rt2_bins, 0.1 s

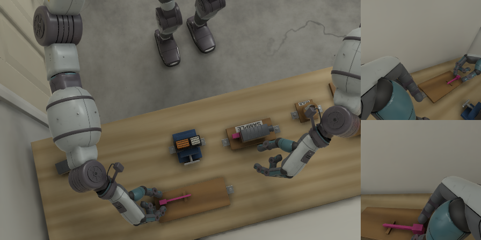R 766 -408 27, 10 70 -71, 99 -13 1, 12, tips 22 35 153, 23 81 154, 9 54 93. L 762 -74 103, -39 -60 -70, -84 55 0, 19, tips 21 -30 153, 23 -86 155, 9 -54 93. Base. Camera 795 -353 1368, -18 8 -98, 38 93 0

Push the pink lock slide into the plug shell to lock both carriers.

0 128 128 128 128 128 128 242 128 132 127 129 124 127 128 127 126 128 128 128 128 128 128 213 128 128 128 128 128 128 128 128 128 128 128 128
